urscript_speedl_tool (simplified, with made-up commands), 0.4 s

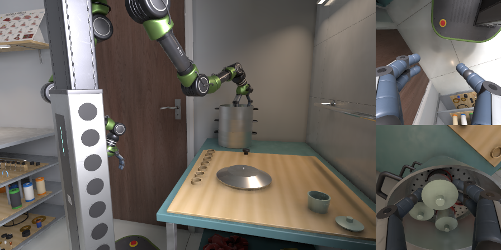R 327 132 1245, 0 100 0, -91 0 -42, 48, tips 0 -33 145, 12 32 147, -12 33 146. L -425 452 1121, 10 99 10, -71 15 -69, 64, tips 0 41 145, 12 -40 146, -12 -40 146. Base. Camera 1163, 0 18 98, 100 1 0

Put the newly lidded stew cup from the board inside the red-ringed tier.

right: speedl(in_tool([0.003, 0.002, 0.010, -0.02, -0.03, -0.01]), a=5)
right: rq_move(187)
right: set_thumb([0.000, 0.000, 0.000])
right: set_index([0.000, 0.000, 0.000])
right: set_middle([0.000, 0.000, 0.000])
left: speedl(in_tool([0.000, 0.000, 0.000, 0.00, 0.00, 0.00]), a=5)
left: rq_move(125)
left: set_thumb([0.000, 0.000, 0.000])
left: set_index([0.000, 0.000, 0.000])
left: set_middle([0.000, 0.000, 0.000])
set_base([0.000, 0.000, 0.000])
